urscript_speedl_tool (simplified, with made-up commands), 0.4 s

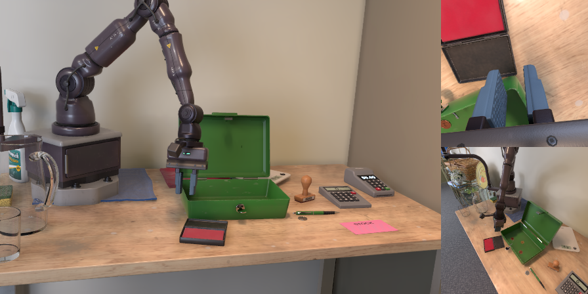R -64 373 1153, -2 97 -23, -100 0 8, 22. Camera 466, 1 22 97, 100 -5 0

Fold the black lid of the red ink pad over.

speedl(in_tool([0.007, -0.008, 0.117, 0.00, 0.06, 0.00]), a=5)
rq_move(195)
